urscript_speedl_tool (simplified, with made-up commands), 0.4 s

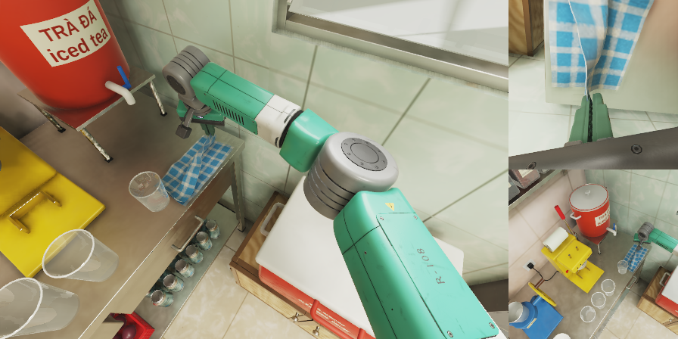R -127 476 461, 0 97 25, -99 -3 12, 2. Base. Camera 1325, 0 83 56, 100 0 0

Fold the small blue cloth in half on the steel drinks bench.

speedl(in_tool([0.016, -0.053, 0.054, 0.07, 0.04, 0.26]), a=5)
rq_move(255)
set_base([0.000, 0.000, 0.000])
